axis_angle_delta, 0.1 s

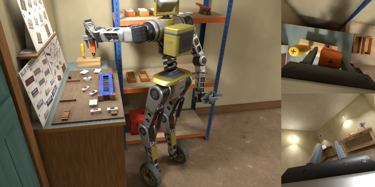R -292 -202 780, -84 22 49, 12 97 -22, 40. L 671 153 1008, 28 -24 -93, -65 -76 0, 66. Base. Camera -864 1091 1504, 64 -61 -47, -70 -72 -1

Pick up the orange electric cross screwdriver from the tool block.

left position: 0.0 0.0 0.1; rotation: 0.00 0.00 -1.00 0.5; gripper: 2.6
base: 0.0 0.0 0.0
